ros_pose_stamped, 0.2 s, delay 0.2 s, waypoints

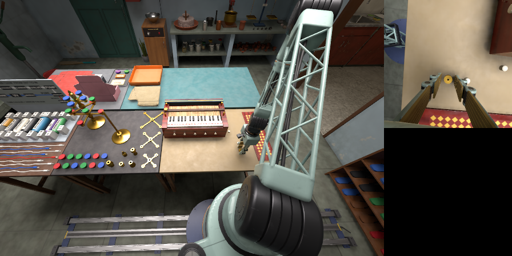R 430 -313 29, 0 0 -100, 96 -28 0, 44. Base. Camera 50 189 1000, 56 -17 -81, -28 -96 0
pose: {position: {x: 0.4300, y: -0.3127, z: 0.0287}, orientation: {x: 0.800, y: 0.600, z: 0.001, w: 0.001}}
gripper: {position: 0.0441}
base: {forward: 0.0000, left: 0.0000, turn_left: 0.000}

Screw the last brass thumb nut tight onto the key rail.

pose: {position: {x: 0.4300, y: -0.3127, z: 0.0292}, orientation: {x: 0.804, y: 0.594, z: -0.001, w: -0.002}}
gripper: {position: 0.0159}
base: {forward: -0.0001, left: -0.0005, turn_left: -0.001}
